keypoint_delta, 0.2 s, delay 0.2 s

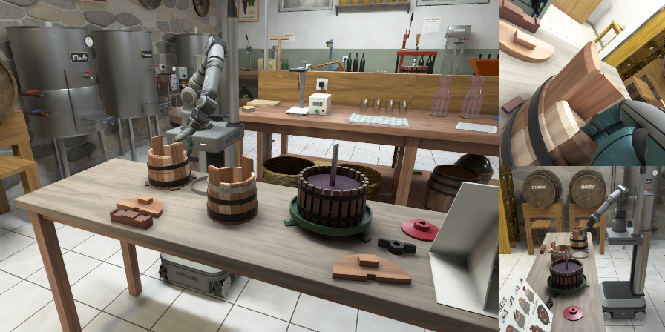R -262 411 1192, 1 100 0, -93 0 -36, 19, tips 13 24 103, 18 55 105, 4 56 106. Base. Camera 514, 0 36 93, 100 0 0

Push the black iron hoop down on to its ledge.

R500514499505501503492500498t500493503i501500500m500500500 B500500500
